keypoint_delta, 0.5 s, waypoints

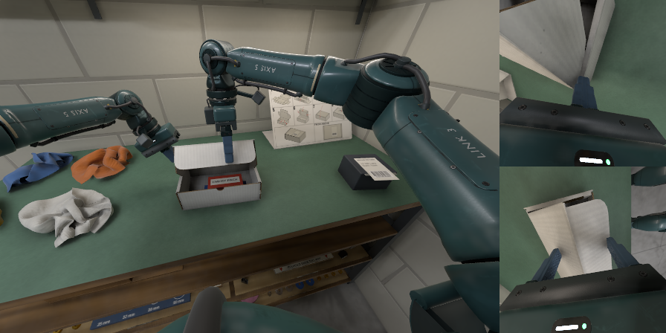R -60 239 391, 2 100 -8, 18 -8 -98, 86. L -228 321 440, 41 91 8, -90 41 -16, 0. Base. Camera 1246, 0 61 80, 100 0 0

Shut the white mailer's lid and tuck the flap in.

R509540452489462555480523606 L501504501499501498499501498 B500500500
